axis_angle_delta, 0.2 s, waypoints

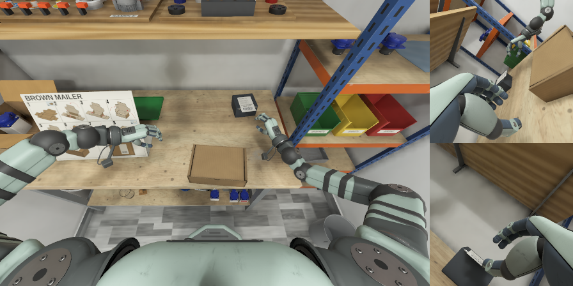R 587 -197 1018, 75 41 -52, 51 15 85, 27, tips 13 19 105, 20 59 105, 5 60 105, -8 34 56. L 450 228 1066, 20 -37 -91, -41 81 -42, 34, tips 13 -16 104, 18 -63 106, 3 -63 105, -10 -63 102. Base. Head 0 56. Camera 124 0 1544, 56 0 -83, 0 -100 0

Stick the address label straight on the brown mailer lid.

right position: 3.3 -0.2 -1.6; rotation: 0.61 -0.51 -0.61 5.8; gripper: 2.6; thumb: 0.0 0.2 0.0; index: 0.0 -0.1 0.0; middle: 0.0 -0.1 0.0; ring: 0.0 0.0 -0.1
left position: 0.0 0.0 0.0; rotation: -0.68 0.73 -0.06 0.1; gripper: 3.5; thumb: 0.0 0.0 0.1; index: 0.0 0.0 0.0; middle: 0.0 0.0 -0.1; ring: 0.0 0.0 0.0
base: 0.0 0.0 0.0
